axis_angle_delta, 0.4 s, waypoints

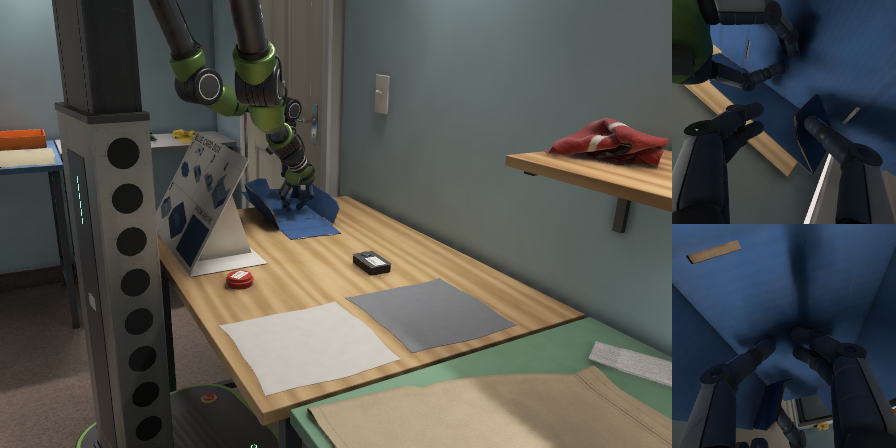R 497 185 22, 4 37 -93, -92 37 11, 17, tips 0 -18 145, 12 17 147, -12 17 146. L 556 244 84, 5 -54 -84, -7 84 -54, 45, tips 0 32 146, 12 -30 147, -12 -30 147. Base. Camera -481 -1243 537, 60 74 -32, 78 -62 3

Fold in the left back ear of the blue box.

right position: -0.5 -0.4 -1.2; rotation: -0.42 0.90 -0.14 1.0; gripper: 2.9; thumb: 0.0 -0.8 0.4; index: 0.0 0.5 0.3; middle: 0.0 0.0 0.0
left position: 0.3 -0.2 -0.1; rotation: -0.23 0.05 0.97 1.5; gripper: 4.4; thumb: 0.0 -0.1 0.0; index: 0.0 0.0 0.0; middle: 0.0 0.0 0.0
base: 0.0 0.0 0.0
